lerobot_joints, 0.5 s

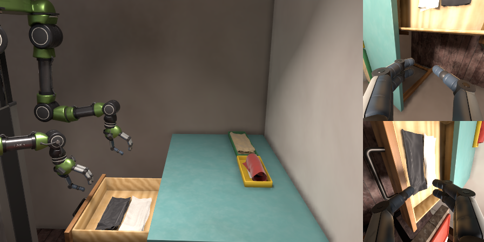R joints -38 -31 115 -3 -80 38, 332 -110 846, 71 0 -70, 70 -1 71, 36, tips 0 -27 145, 12 26 146, -12 26 147. L joints -3 -13 112 0 -108 3, 437 204 883, 53 0 -85, -85 0 -53, 36, tips 0 27 145, 12 -26 146, -12 -26 146. Torso joints 721. Base. Camera 812 -1295 1491, -5 96 -28, 100 5 -1
{"right_j1.pos": -37.9, "right_j2.pos": -30.5, "right_j3.pos": 115.4, "right_j4.pos": -3.3, "right_j5.pos": -80.3, "right_j6.pos": 38.5, "right_grip.pos": 28, "right_thumb_x.pos": 0.0, "right_thumb_y.pos": -26.7, "right_thumb_z.pos": 144.9, "right_index_x.pos": 11.5, "right_index_y.pos": 26.2, "right_index_z.pos": 146.3, "right_middle_x.pos": -11.5, "right_middle_y.pos": 25.9, "right_middle_z.pos": 146.6, "left_j1.pos": -3.2, "left_j2.pos": -12.5, "left_j3.pos": 112.4, "left_j4.pos": 0.4, "left_j5.pos": -107.9, "left_j6.pos": 3.0, "left_grip.pos": 29, "left_thumb_x.pos": 0.0, "left_thumb_y.pos": 27.2, "left_thumb_z.pos": 145.1, "left_index_x.pos": 11.5, "left_index_y.pos": -26.1, "left_index_z.pos": 146.5, "left_middle_x.pos": -11.5, "left_middle_y.pos": -26.2, "left_middle_z.pos": 146.2, "t1.pos": 720.8, "forward.pos": 0.0, "left.pos": 0.0, "turn_left.pos": 0.0}

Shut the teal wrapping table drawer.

{"right_j1.pos": -69.2, "right_j2.pos": -34.8, "right_j3.pos": 107.7, "right_j4.pos": -15.9, "right_j5.pos": -68.0, "right_j6.pos": 74.9, "right_grip.pos": 28, "right_thumb_x.pos": 0.0, "right_thumb_y.pos": -27.3, "right_thumb_z.pos": 144.9, "right_index_x.pos": 11.5, "right_index_y.pos": 26.2, "right_index_z.pos": 146.3, "right_middle_x.pos": -11.5, "right_middle_y.pos": 26.2, "right_middle_z.pos": 146.4, "left_j1.pos": -3.2, "left_j2.pos": -12.5, "left_j3.pos": 112.4, "left_j4.pos": 0.4, "left_j5.pos": -107.9, "left_j6.pos": 3.0, "left_grip.pos": 29, "left_thumb_x.pos": 0.0, "left_thumb_y.pos": 27.3, "left_thumb_z.pos": 145.1, "left_index_x.pos": 11.5, "left_index_y.pos": -26.4, "left_index_z.pos": 146.4, "left_middle_x.pos": -11.5, "left_middle_y.pos": -26.4, "left_middle_z.pos": 146.2, "t1.pos": 720.8, "forward.pos": -0.2, "left.pos": 0.0, "turn_left.pos": 0.0}
